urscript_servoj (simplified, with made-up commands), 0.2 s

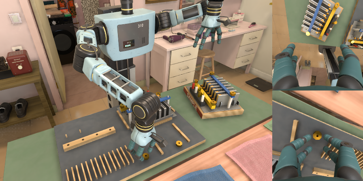R joints 92 27 -111 48 -75 81 -89, 602 -276 48, -8 -3 -100, 30 -95 1, 30, tips 19 -23 131, 19 23 131, -19 23 131, -19 -23 131. L joints 116 60 -88 110 -69 108 -36, 407 246 292, 0 0 -100, 0 -100 0, 112, tips 19 66 131, 19 -66 131, -19 -66 131, -19 66 131. Torso joints 728. Base. Camera 964 -510 607, -71 43 -56, 53 85 -3
right: servoj([1.6018, 0.4785, -1.9331, 0.8379, -1.3164, 1.4127, -1.5488])
right: rq_move(186)
right: set_thumb([0.019, -0.023, 0.131])
right: set_index([0.019, 0.023, 0.131])
right: set_middle([-0.019, 0.023, 0.131])
right: set_ring([-0.019, -0.023, 0.131])
left: servoj([2.0253, 1.0534, -1.5303, 1.9264, -1.1958, 1.8922, -0.6315])
left: rq_move(0)
left: set_thumb([0.019, 0.066, 0.131])
left: set_index([0.019, -0.066, 0.131])
left: set_middle([-0.019, -0.066, 0.131])
left: set_ring([-0.019, 0.066, 0.131])
set_torso([0.728])
set_base([0.000, 0.000, 0.0000])

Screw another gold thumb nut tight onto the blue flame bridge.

right: servoj([1.5839, 0.4756, -1.9345, 0.8313, -1.3205, 1.3953, -1.5509])
right: rq_move(214)
right: set_thumb([0.019, -0.015, 0.131])
right: set_index([0.019, 0.015, 0.131])
right: set_middle([-0.019, 0.018, 0.131])
right: set_ring([-0.019, -0.018, 0.131])
